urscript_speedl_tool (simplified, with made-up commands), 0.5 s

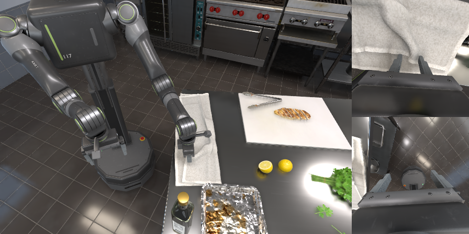R -260 640 394, 0 100 0, -94 0 -35, 110. L 51 802 497, 8 100 1, 3 0 -100, 44. Camera 834, -1 73 68, 100 1 0

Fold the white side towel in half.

right: speedl(in_tool([0.000, 0.000, 0.000, 0.00, 0.00, 0.00]), a=5)
right: rq_move(0)
left: speedl(in_tool([-0.002, -0.001, 0.016, -0.01, 0.00, 0.00]), a=5)
left: rq_move(176)
